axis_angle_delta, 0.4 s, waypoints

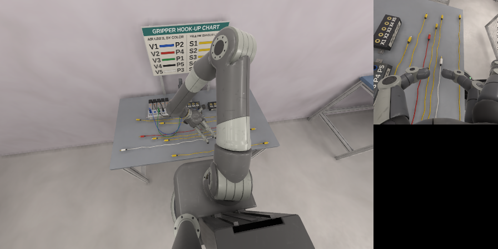R 446 -50 999, -3 -68 -73, -99 -8 12, 24, tips 0 -25 158, 30 125 156, 0 23 160, -30 125 157. Base. Camera 6 146 1763, 51 -8 -86, -15 -99 0

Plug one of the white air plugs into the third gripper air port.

position: -3.7 -6.2 -8.0; rotation: -0.20 0.40 -0.89 2.3; gripper: 2.4; thumb: 0.0 0.0 0.0; index: 0.0 0.0 0.0; middle: 0.0 0.1 0.1; ring: 0.0 0.0 0.0
base: 0.0 0.0 0.0
